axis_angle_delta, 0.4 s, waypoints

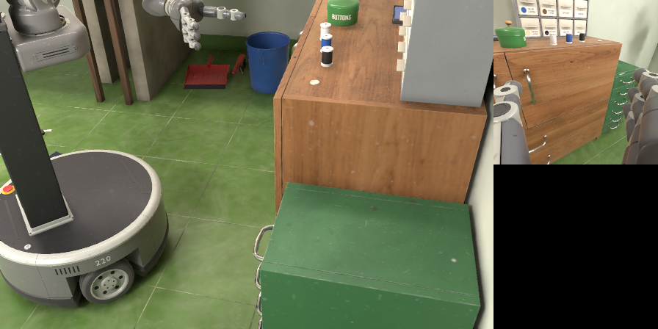R 511 -187 296, 27 -96 -7, -96 -27 -3, 152, tips 0 -92 176, 30 90 178, 0 90 178, -30 90 178. Camera -132 -1508 859, 38 71 -59, 86 -50 -5

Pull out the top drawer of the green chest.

position: -0.8 -1.4 -0.3; rotation: 0.81 -0.14 -0.57 2.7; gripper: 13.7; thumb: 0.0 1.2 0.0; index: 0.0 -1.2 0.0; middle: 0.0 -1.2 0.0; ring: 0.0 -1.2 0.0
